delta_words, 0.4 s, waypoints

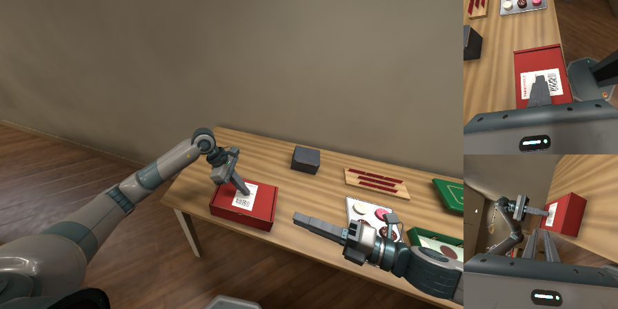R 192 483 229, -79 27 55, 33 94 1, 16. L 52 557 372, 54 82 -18, -31 0 -95, 0. Base. Camera 666, 0 70 72, 100 0 0

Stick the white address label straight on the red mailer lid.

R right 20 up 13 near 10 tipaway 2 ccw 3 tipright 4 open 40 L down 9 near 1 tipaway 0 B500500500
